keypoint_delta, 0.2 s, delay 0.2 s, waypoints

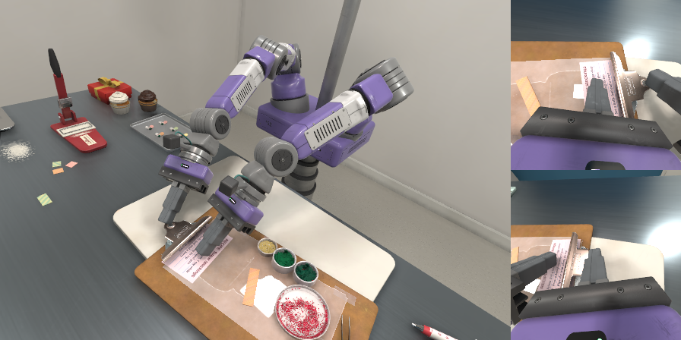R -128 447 406, -29 59 -75, -93 0 36, 0. L -43 464 352, -53 70 -48, -67 1 74, 0. Camera 499, 7 60 80, 99 -12 0

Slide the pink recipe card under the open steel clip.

R499509498507509504499509507 L499503499500500500500500500
